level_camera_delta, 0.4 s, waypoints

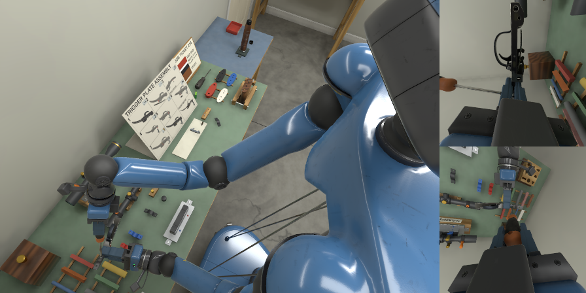R -254 792 218, -17 93 -32, 15 -30 -94, 33. L -276 981 179, -99 -8 15, -12 95 -29, 7. Base. Camera 1150, 10 84 54, 99 -12 0

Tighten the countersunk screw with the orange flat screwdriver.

R500499499489576475490 L498498500501494502493 B500499500
